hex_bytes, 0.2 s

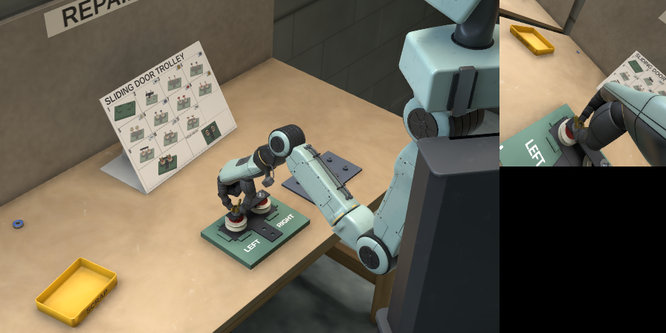R -21 1291 1480, 0 100 0, -93 0 36, 5, tips 19 38 148, 21 72 150, 8 53 86, -13 49 76. Base. Camera 1390, 1 62 79, 100 -1 0

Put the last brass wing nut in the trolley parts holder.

8008037F08027FD6C6FFF7FF8197FD8008008008018027D48008007EA800800800
